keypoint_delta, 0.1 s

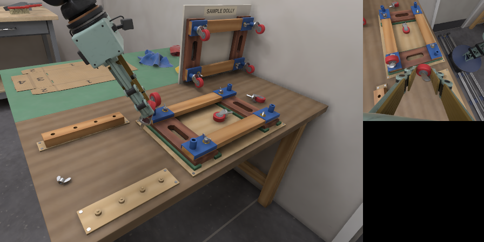R -85 317 570, 48 87 10, 22 -1 -98, 48. Base. Camera 1297, 4 54 84, 100 -7 0

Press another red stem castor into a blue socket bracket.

R540516483544468504541468523 B500500500
